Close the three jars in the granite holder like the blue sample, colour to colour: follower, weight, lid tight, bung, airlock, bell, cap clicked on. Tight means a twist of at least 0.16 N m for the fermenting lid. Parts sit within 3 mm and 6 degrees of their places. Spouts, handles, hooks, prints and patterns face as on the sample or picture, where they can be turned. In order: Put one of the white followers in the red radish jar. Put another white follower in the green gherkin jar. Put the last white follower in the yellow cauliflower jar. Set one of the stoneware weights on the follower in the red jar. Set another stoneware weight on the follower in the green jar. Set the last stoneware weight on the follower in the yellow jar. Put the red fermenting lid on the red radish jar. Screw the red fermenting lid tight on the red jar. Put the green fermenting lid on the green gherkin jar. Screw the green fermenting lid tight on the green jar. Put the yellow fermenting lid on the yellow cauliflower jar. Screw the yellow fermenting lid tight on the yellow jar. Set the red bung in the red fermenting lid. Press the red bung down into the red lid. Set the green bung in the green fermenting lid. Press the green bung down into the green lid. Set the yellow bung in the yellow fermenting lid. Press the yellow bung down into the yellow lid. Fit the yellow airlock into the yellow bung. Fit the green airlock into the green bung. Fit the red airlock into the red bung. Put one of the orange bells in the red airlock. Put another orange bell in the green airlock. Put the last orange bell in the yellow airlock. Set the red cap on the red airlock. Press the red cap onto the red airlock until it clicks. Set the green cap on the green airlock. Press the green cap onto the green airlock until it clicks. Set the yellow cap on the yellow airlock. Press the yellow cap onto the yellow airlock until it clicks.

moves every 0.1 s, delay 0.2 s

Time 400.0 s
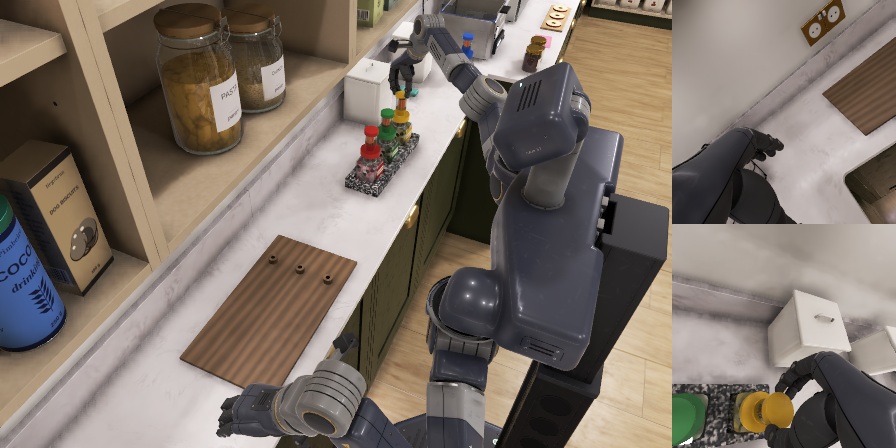C543 R550710627508598480451521584035t515521624i524571625m506572626r490543556l478542551e591671548 L474696347500600500590500456096t515512623i521394624m504394625r487393622l472396602e537705310

R503501496510500507500
R503501496511500508500
R502501497509500506500i499494499m500494498
hold
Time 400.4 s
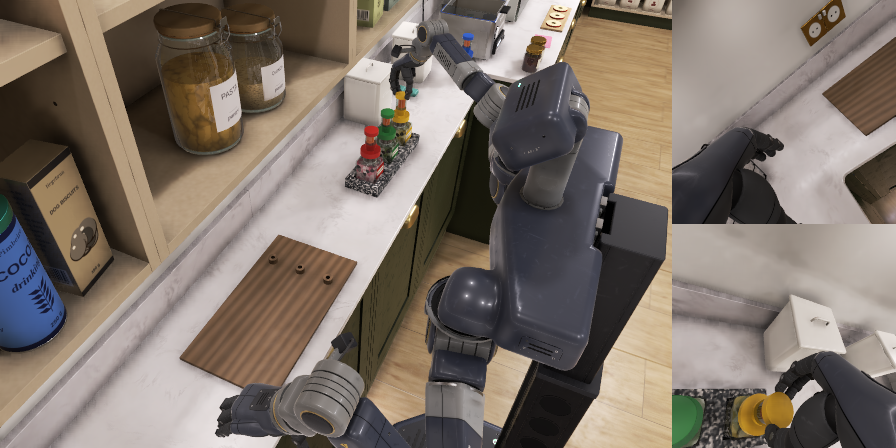C543 R550710627502600492450508586035t515521624i524571625m506572626r490543556l478542551e608680547 L474696347500600500590500456096t515512623i521394624m504394625r487393622l472396602e537705310

hold
R500500499500500500500
hold
hold
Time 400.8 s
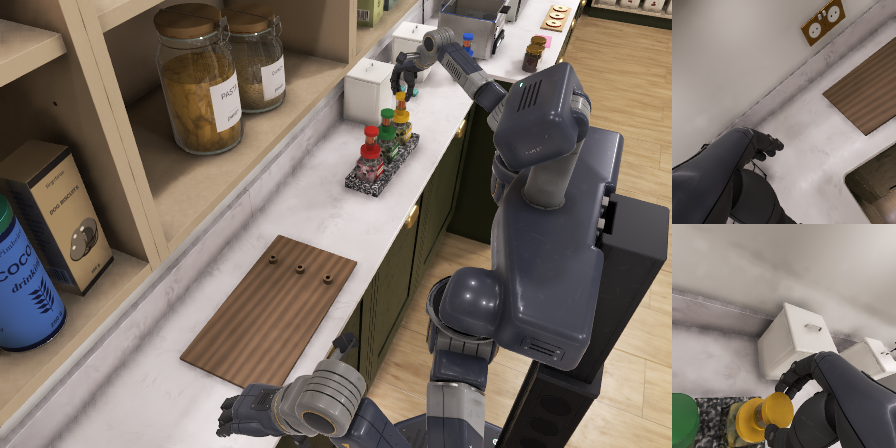C543 R550711627498600498450501586035t515521624i524571625m506572626r490543556l478542551e610682547 L474696347500600500590500456096t515512623i521394624m504394625r487393622l472396602e537705310

hold
hold
R500500499t501513497m500494498
Rt500504499i500498499m500498499
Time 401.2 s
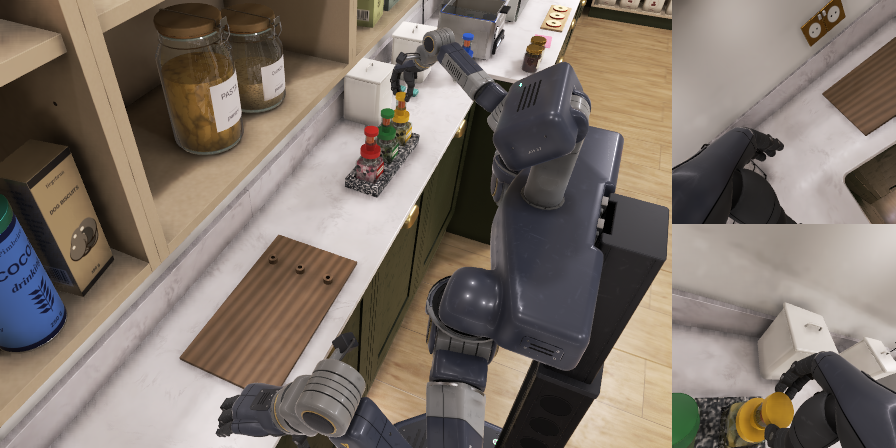C543 R550711627498600498450501586035t515521624i524571626m506572626r490543556l478542551e610682547 L474696347500600500590500456096t515512623i521394624m504394625r487393622l472396602e537705310

R501500499t500499500i500501500m500501500
Rt500498500i500502500m500502500
R501499499t500497500i500504500m500503500
R501495499501500499500t500496500i500504500m500504500e502495499
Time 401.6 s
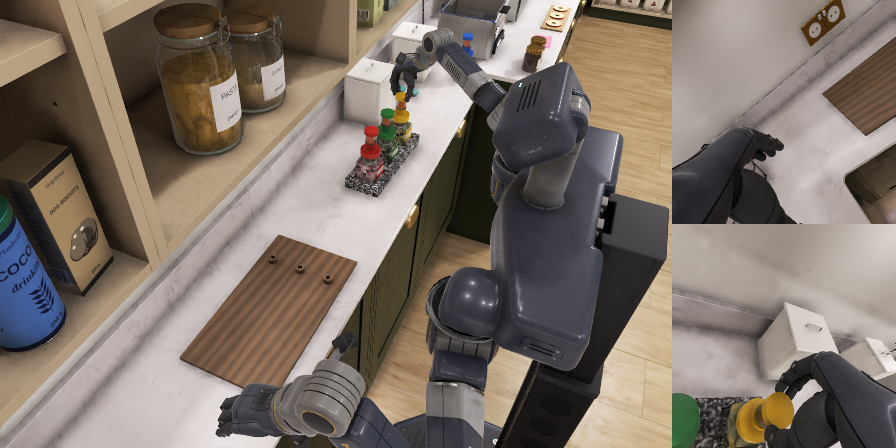C543 R550711627498600498450501586037t515520624i524572625m506573626r490543556l478542551e610683547 L474696347500600500590500456096t515512623i521394624m504394625r487393622l472396602e537705310

R501490498502500498500i500504500m500505500r500499502l501498502
R501488498502500499500m500503500r500498506l500498505
R501490499t500506500i500495500m500494499r500498510l500498508
Rt500513500i500488500m500487499
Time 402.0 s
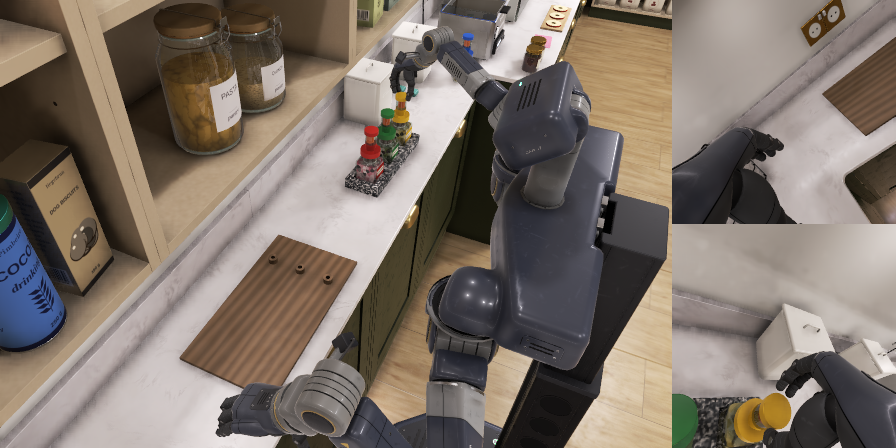C543 R550709627500600499450500586046t515516624i524577625m506578626r490542557l479540552e611680547 L474696347500600500590500456096t515512623i521394624m504394625r487393622l472396602e537705310

R500498499t500513500i500488500m500487500r500500504
R500499499t500511500i500489500m500489500l501500501
Rt501513496i499493498m500494497r500500499l501500499
Rt500501500i500497500m500497500r499500500l501500500
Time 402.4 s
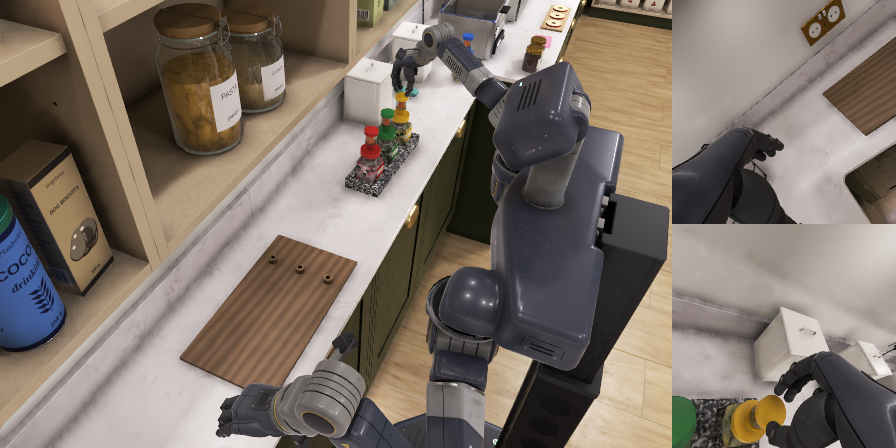C543 R550707627500600500450500586022t515528625i524565626m506565626r490540566l478539559e611680547 L474696347500600500590500456096t515512623i521394624m504394625r487393622l472396602e537705310

Rt501508497i499495498m500495498r500500499
Rt503523490i498486495m499487495r500500497l500500498
Rt500501500i500499500m500499500r501500500l500500501
Rt501509497i500496499m500496499r500500499l500500499
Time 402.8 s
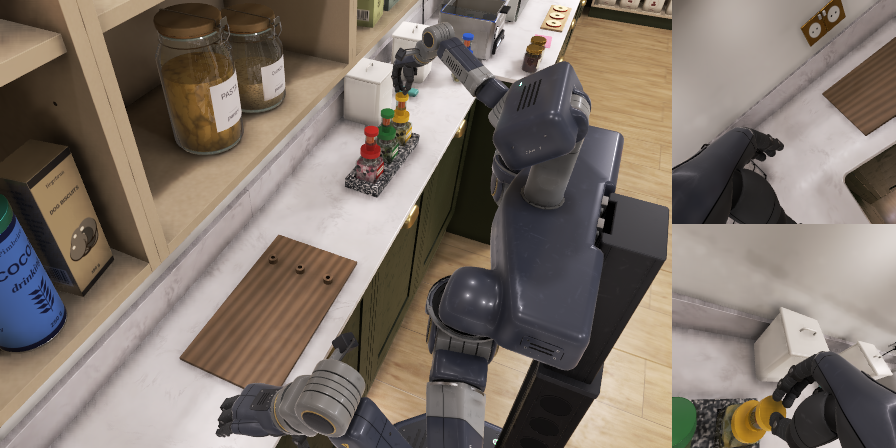C543 R550707627500600500450500586005t516538622i523558624m506558624r490540565l479539559e611680547 L474696347500600500590500456096t515512623i521394624m504394625r487393622l472396602e537705310

Rt499488504i501506502m500507503r500500502l500500501
R501501499t499490504l500500501
R501503499
R501505499
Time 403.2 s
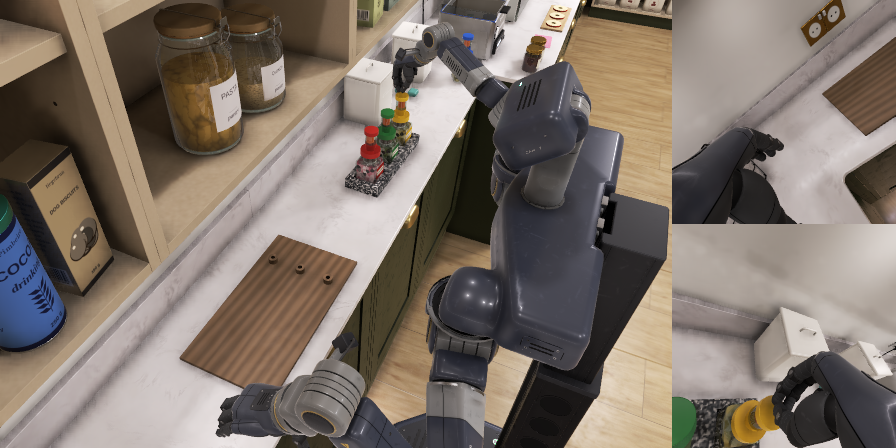C543 R550707627500600500450500586002t516540622i523557624m506557624r490540565l479539559e611680547 L474696347500600500590500456096t515512623i521394624m504394625r487393622l472396602e537705310

R501507499
R501510499
R501517500t500499500
R501521500
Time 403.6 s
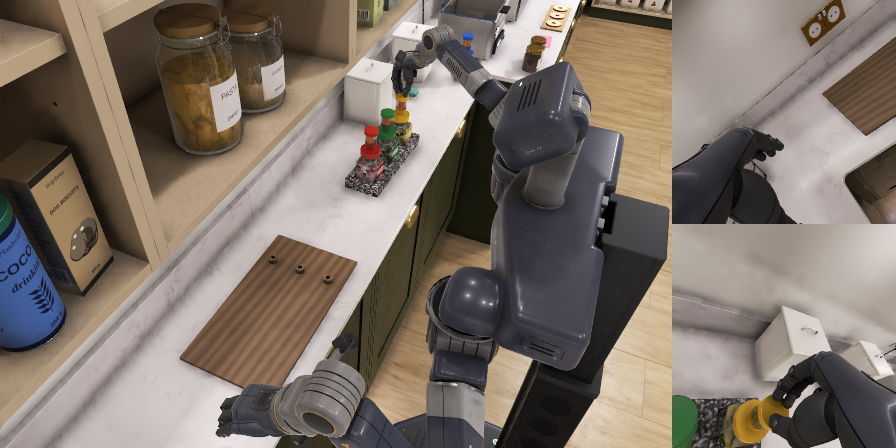C543 R550708626499600500450499586012t515533625i524561625m506560625r490540566l479539560e611681547 L474696347500600500590500456096t515512623i521394624m504394625r487393622l472396602e537705310

R501525501m500501501
R501525501
R501525502m501501501
R501525502t501502500i500499500m500499500
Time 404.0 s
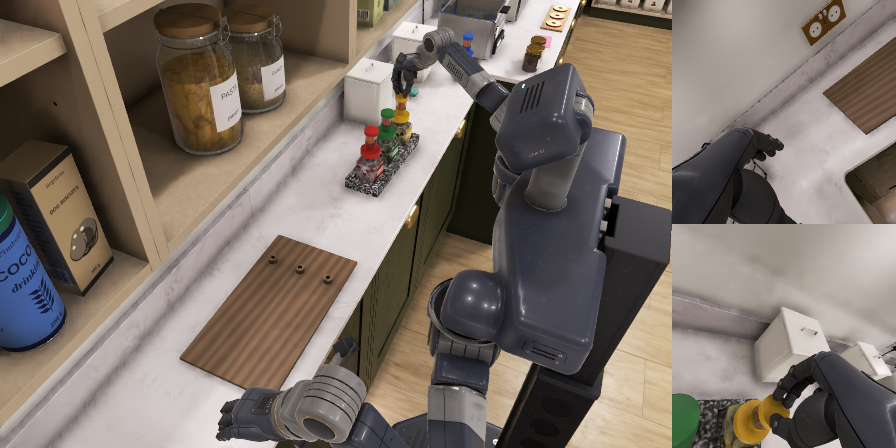C543 R550709626498600502450497586012t515534624i523562625m506561625r490540566l479539560e611682546 L474696346500600500590500456096t515512623i521394624m504394625r487393622l472396602e537705310

Rt501509498i500496499m500496499r500500497l500500498
R501524502t501511496i499494498m500495498r500500498l501500498
R501519502t501507498i500496499m500498499
R501512503t501500500i500498500m500503501r500500501l500500501
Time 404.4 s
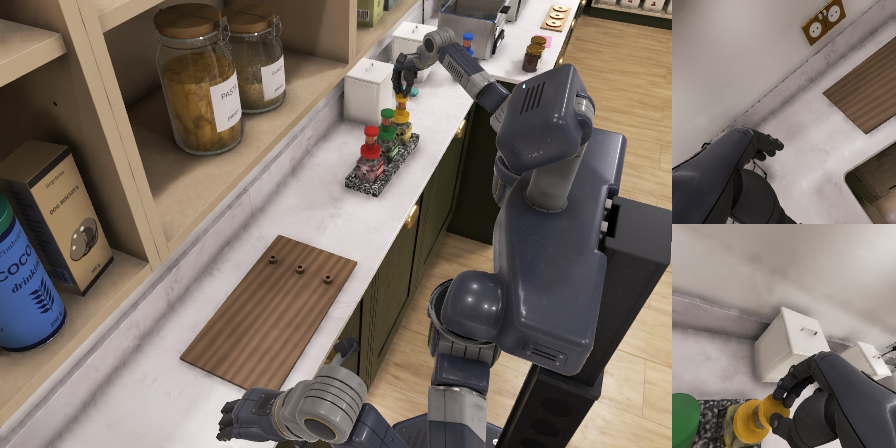C543 R550709626498600502450497586010t515535624i524562625m506558624r490540565l479539559e611682546 L474696346500600500590500456096t515512623i521394624m504394625r487393622l472396602e537705310

R502496501t500491502i500502501m500506502r500500502e501491500
R505482498t500486503i500508502m500508502
R519475491t500481502i500516501m500515501
R534478482t500478500i500521500m500521500
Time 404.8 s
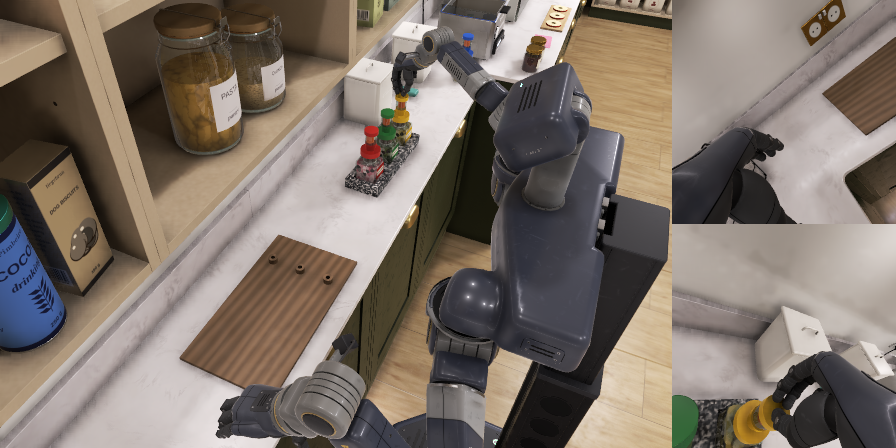C543 R550708627500600500450500586011t515535623i523561625m506561625r490540565l479539559e611679547 L474696348500600500590500456096t515512623i521394624m504394625r487393622l472396602e537705310

R543485478t500483500i500517500m500517500
R544491478i500509500e540504484
R541494480
R535495482m500501500
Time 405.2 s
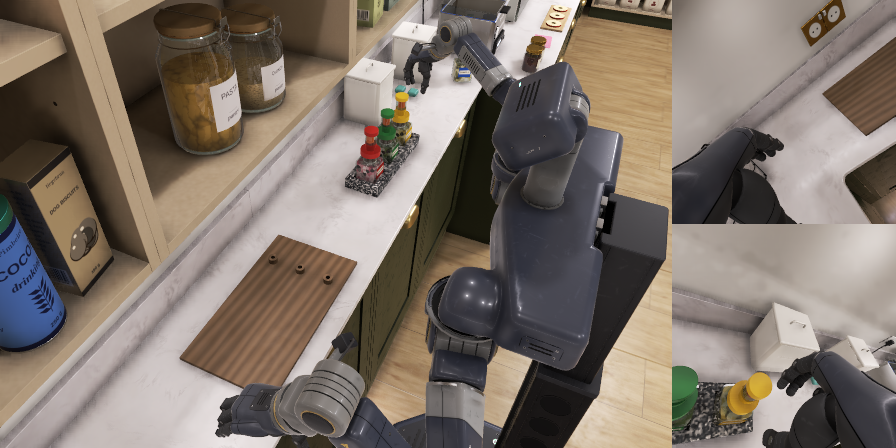C543 R565699619499600501450499586056t515512624i523583626m506582625r490540566l478539559e627680541 L474696347500600500590500456096t515512623i521394624m504394625r487393622l472396602e537705310

R524496487
R515498492
R507499496
hold
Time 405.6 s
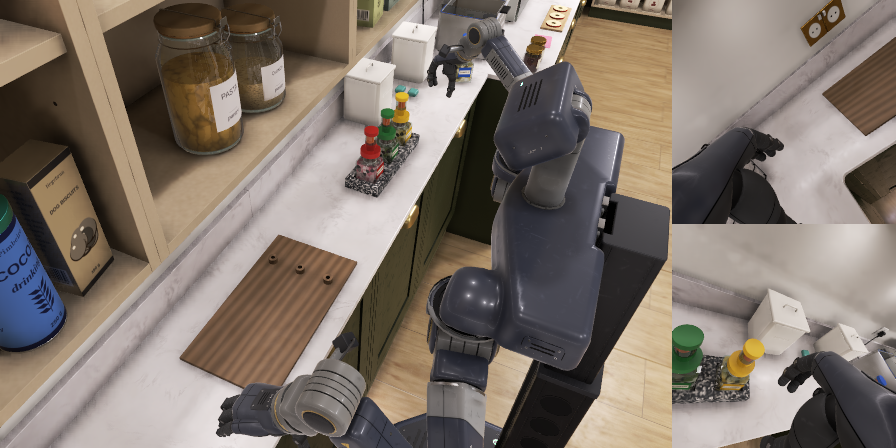C543 R578698613499600500450499586059t515509625i523584626m506584625r490540566l478539559e636682536 L474696347500600500590500456096t515512623i521394624m504394625r487393622l472396602e537705310

hold
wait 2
R502499499
hold
hold
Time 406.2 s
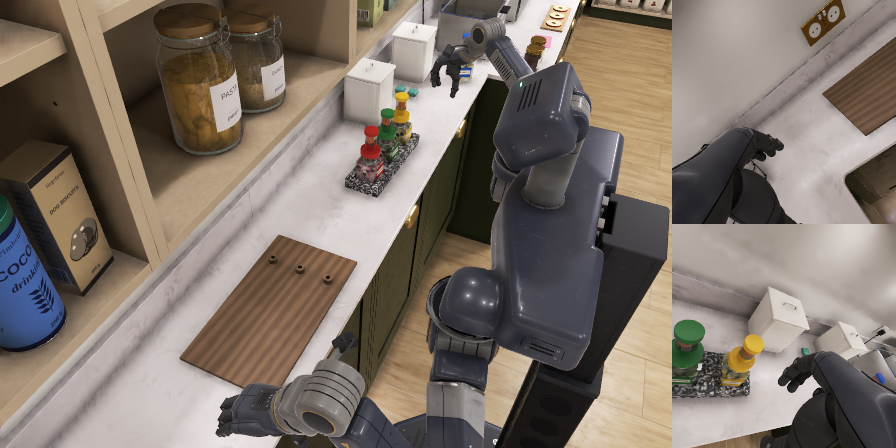C543 R579698612500600500450500586059t515509625i523584626m506584625r490540566l478539559e636682536 L474696347500600500590500456096t515512623i521394624m504394625r487393622l472396602e537705310

hold
hold
hold
hold
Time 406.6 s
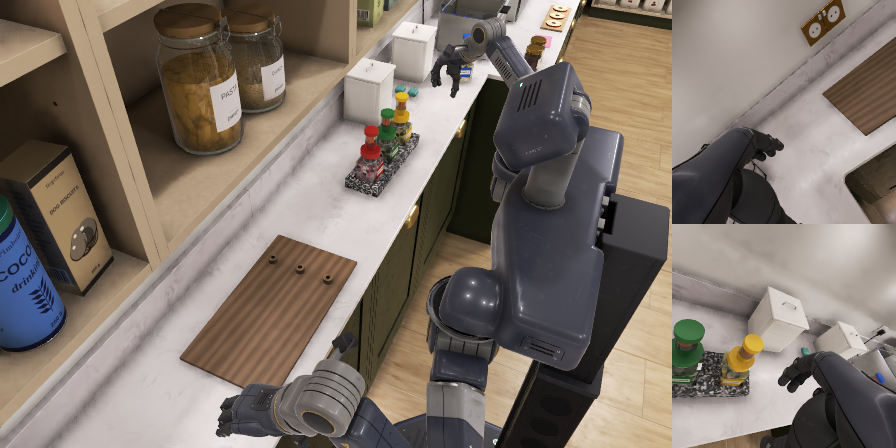C543 R580698612500600500450500586059t515509625i523584626m506584625r490540566l478539559e637682536 L474696347500600500590500456096t515512623i521394624m504394625r487393622l472396602e537705310

hold
hold
hold
hold
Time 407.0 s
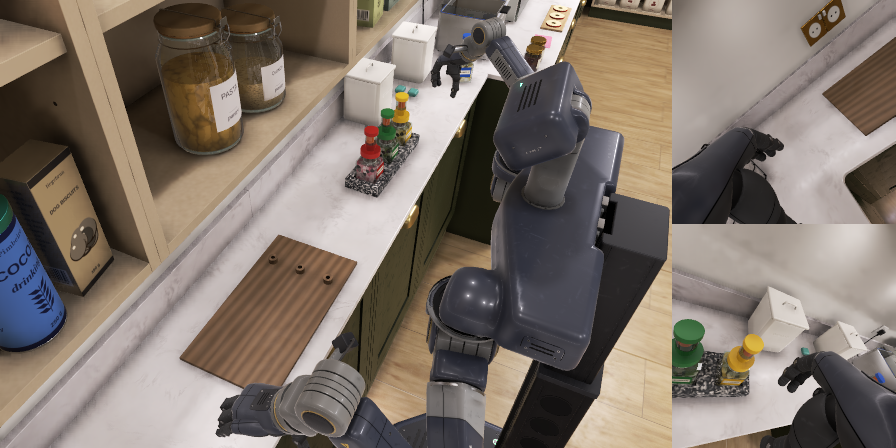C543 R580698612500600500450500586059t515509625i523584626m506584625r490540566l478539559e636682536 L474696347500600500590500456096t515512623i521394624m504394625r487393622l472396602e537705310

done
